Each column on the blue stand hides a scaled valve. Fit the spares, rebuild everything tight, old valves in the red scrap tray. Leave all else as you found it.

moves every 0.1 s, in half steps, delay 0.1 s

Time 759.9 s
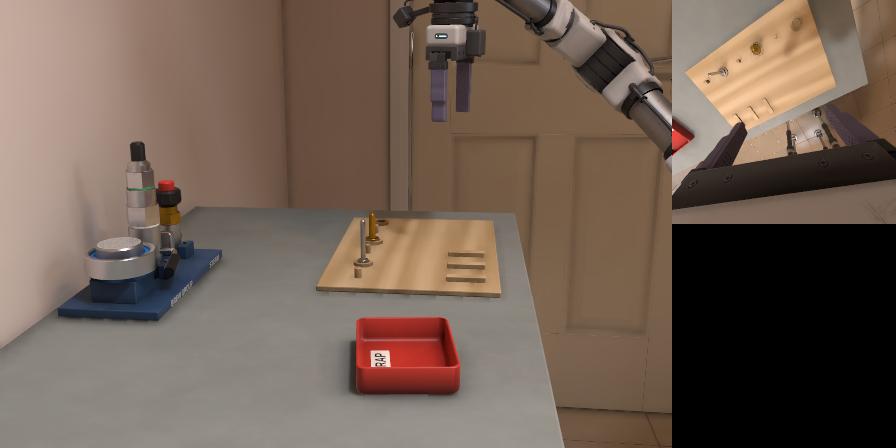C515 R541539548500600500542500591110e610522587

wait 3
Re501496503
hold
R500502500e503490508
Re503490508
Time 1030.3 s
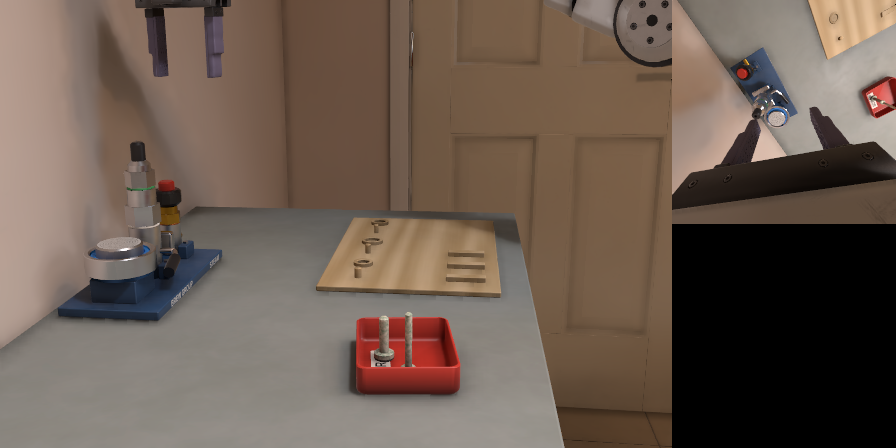C515 R452520507500600500591500459070e532472547

done
